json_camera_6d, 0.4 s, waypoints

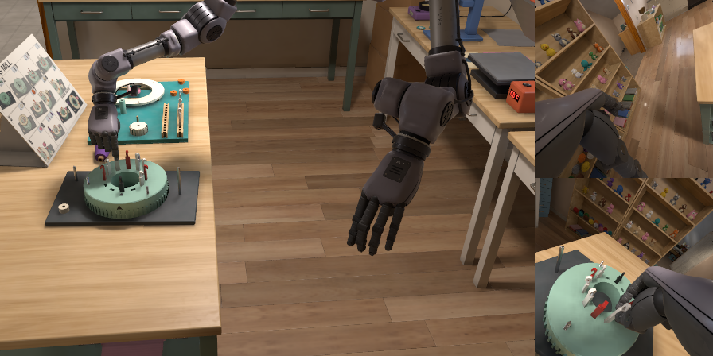R -422 -66 1594, 1 87 49, 12 49 -87, 0, tips 15 39 124, 21 54 125, 5 45 62, -12 43 56, -28 40 51. L 188 84 1013, -3 84 55, 62 -42 67, 96, tips 15 12 123, 26 -105 124, 5 -106 125, -16 -106 122, -40 -102 103. Base. Camera 947, 3 -84 -55
{"right": {"position": [-0.422, -0.066, 1.594], "rotation": [0.993, -0.064, 0.100, 0.119, 0.486, -0.866], "gripper": 0.000, "thumb": [0.015, 0.039, 0.124], "index": [0.021, 0.054, 0.125], "middle": [0.005, 0.045, 0.062], "ring": [-0.012, 0.043, 0.056], "little": [-0.028, 0.040, 0.051]}, "left": {"position": [0.188, 0.084, 1.013], "rotation": [-0.784, -0.358, 0.507, 0.620, -0.415, 0.666], "gripper": 0.096, "thumb": [0.015, 0.012, 0.123], "index": [0.026, -0.105, 0.124], "middle": [0.005, -0.106, 0.125], "ring": [-0.016, -0.106, 0.122], "little": [-0.040, -0.102, 0.103]}, "base": [0.000, 0.000, 0.000]}

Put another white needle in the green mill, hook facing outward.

{"right": {"position": [-0.423, -0.057, 1.600], "rotation": [0.993, -0.058, 0.103, 0.118, 0.492, -0.863], "gripper": 0.000, "thumb": [0.018, 0.050, 0.121], "index": [0.020, 0.044, 0.122], "middle": [0.005, 0.045, 0.062], "ring": [-0.012, 0.042, 0.056], "little": [-0.027, 0.040, 0.051]}, "left": {"position": [0.188, 0.084, 1.014], "rotation": [-0.784, -0.358, 0.507, 0.620, -0.416, 0.666], "gripper": 0.096, "thumb": [0.015, 0.012, 0.123], "index": [0.026, -0.105, 0.124], "middle": [0.005, -0.106, 0.125], "ring": [-0.016, -0.106, 0.122], "little": [-0.040, -0.102, 0.103]}, "base": [0.000, 0.000, 0.000]}
